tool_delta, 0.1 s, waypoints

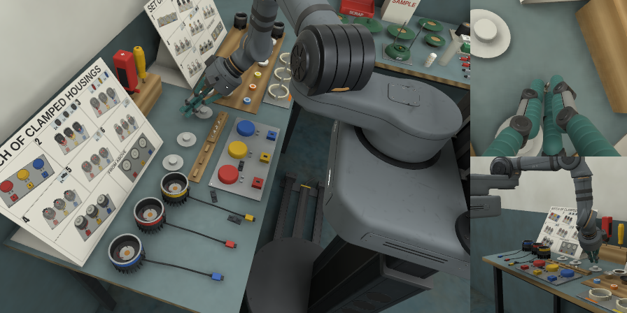R -87 685 722, -65 75 -15, -73 -67 -13, 11. Base. Camera 1521, 8 78 62, 99 -10 0

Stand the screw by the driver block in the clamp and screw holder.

R502508483501498544497 B500499500
